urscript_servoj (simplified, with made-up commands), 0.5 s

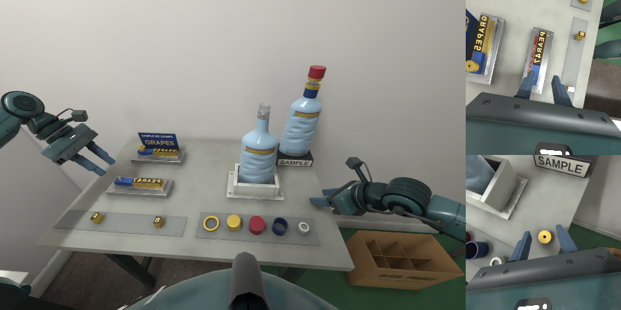R joints 29 73 -47 124 -122 46 15, 443 -247 799, 53 36 -77, 57 -82 1, 50. L joints 45 68 -30 83 102 -100 101, 447 406 889, 1 -50 -87, -100 0 -1, 36. Torso joints 303. Base. Camera 114 5 1240, 76 5 -65, 6 -100 0
right: servoj([0.5017, 1.2766, -0.8160, 2.1672, -2.1263, 0.8053, 0.2677])
right: rq_move(139)
left: servoj([0.7820, 1.1810, -0.5206, 1.4446, 1.7815, -1.7426, 1.7573])
left: rq_move(173)
set_torso([0.303])
set_base([0.000, 0.000, 0.0000])

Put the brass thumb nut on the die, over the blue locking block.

right: servoj([0.5025, 1.2781, -0.8152, 2.1692, -2.1269, 0.8075, 0.2700])
left: servoj([0.8419, 1.2635, -0.5139, 1.5232, 1.8753, -1.7977, 1.8310])
set_torso([0.302])
set_base([0.000, 0.000, -0.0001])
